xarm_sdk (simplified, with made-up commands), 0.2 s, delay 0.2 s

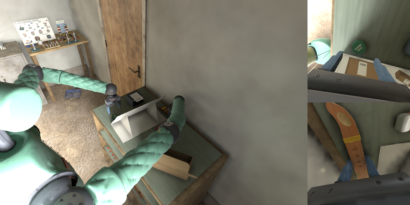R 1038 64 30, 5 31 -95, -99 16 0, 35. L 691 385 115, 0 0 -100, 98 -19 0, 86. Base. Camera 118 -488 1135, 57 46 -68, 66 -75 4
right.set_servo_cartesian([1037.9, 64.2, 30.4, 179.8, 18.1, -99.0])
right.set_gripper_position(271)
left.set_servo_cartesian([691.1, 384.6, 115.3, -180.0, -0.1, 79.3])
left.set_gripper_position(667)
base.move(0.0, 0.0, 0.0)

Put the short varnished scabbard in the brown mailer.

right.set_servo_cartesian([1038.9, 65.5, 30.5, 179.5, 18.0, -99.0])
right.set_gripper_position(221)
left.set_servo_cartesian([691.1, 384.6, 115.4, -180.0, -0.1, 79.2])
